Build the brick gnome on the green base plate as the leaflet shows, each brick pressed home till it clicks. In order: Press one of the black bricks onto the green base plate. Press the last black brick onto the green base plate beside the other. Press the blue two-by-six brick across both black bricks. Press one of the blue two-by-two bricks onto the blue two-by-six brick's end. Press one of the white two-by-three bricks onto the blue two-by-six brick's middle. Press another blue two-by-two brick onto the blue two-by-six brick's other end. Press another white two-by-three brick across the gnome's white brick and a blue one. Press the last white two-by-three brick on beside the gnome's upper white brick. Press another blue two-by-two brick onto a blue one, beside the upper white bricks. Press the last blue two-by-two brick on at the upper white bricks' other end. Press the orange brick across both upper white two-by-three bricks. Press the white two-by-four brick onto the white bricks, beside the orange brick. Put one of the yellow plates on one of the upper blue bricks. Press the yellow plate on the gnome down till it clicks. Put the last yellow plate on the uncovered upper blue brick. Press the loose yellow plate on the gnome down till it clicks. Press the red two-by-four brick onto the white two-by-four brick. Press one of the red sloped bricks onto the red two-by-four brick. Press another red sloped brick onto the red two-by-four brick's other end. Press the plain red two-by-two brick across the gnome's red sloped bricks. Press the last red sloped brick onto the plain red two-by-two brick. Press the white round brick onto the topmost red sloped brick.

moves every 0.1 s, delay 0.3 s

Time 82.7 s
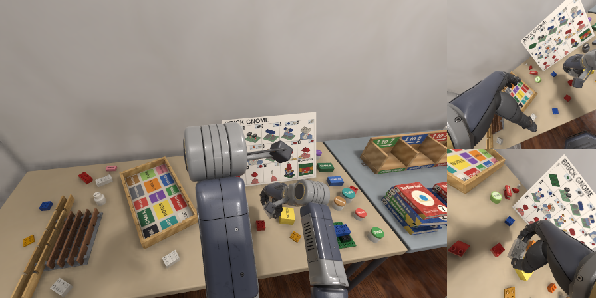C540 R544662363500600500459500591043t515515624i524573625m506572625r490543556l478542551e555634267 L498593329500600500516500401096t515512623i521394624m504394625r487393622l472396602e513596250

R551496487500508499500
R551496486500508499500
R550497486500508500500
R549498487500507500500
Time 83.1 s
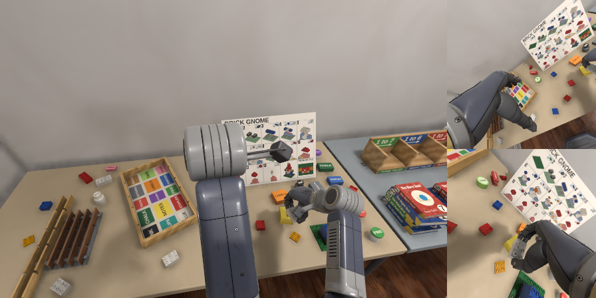C540 R565661358499600500468500595043t515515624i524573625m506572625r490543556l478542551e556635264 L498593329500600500516500401096t515512623i521394624m504394625r487393622l472396602e513596250

R545500489500506499500
R537502490499504499500
R526505492499503500500
R516508495
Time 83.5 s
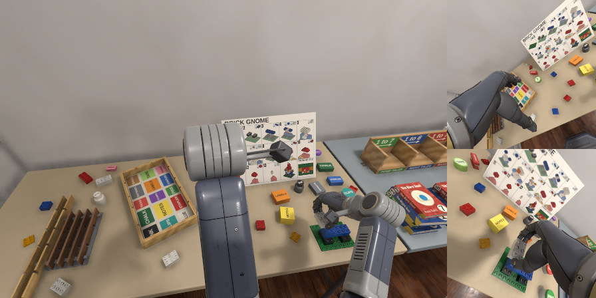C540 R587660353499600501480499598043t515515624i524573625m506572625r490543556l478542551e558634266 L498593329500600500516500401096t515512623i521394624m504394625r487393622l472396602e513596250

R507508497
R501505499501500499500
R499502499
hold
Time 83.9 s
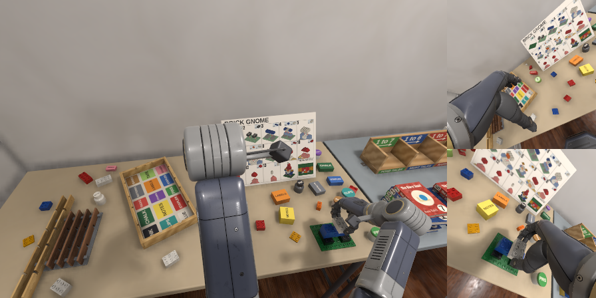C540 R600663350499600499484500599043t515515624i524573625m506572625r490543556l478542551e561633268 L498593329500600500516500401096t515512623i521394624m504394625r487393622l472396602e513596250

hold
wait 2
R500504501500499501500
R501510502500499502500
R501513501
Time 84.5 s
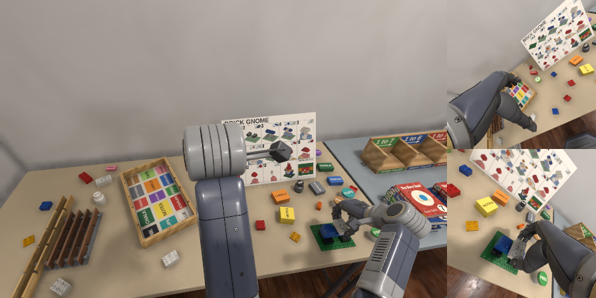C540 R600665350500600500484500599043t515515624i524573625m506572625r490543556l478542551e561634267 L498593329500600500516500401096t515512623i521394624m504394625r487393622l472396602e513596250

R499512499
R498508498
R498504499
R498502499
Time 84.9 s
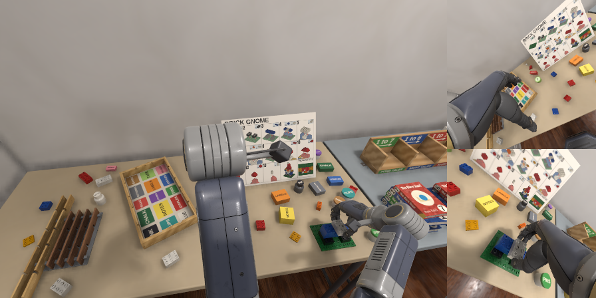C540 R601668351498600500484500599043t515515624i524573625m506572625r490543556l478542551e561633268 L498593329500600500516500401096t515512623i521394624m504394625r487393622l472396602e513596250

R499502499
hold
hold
hold
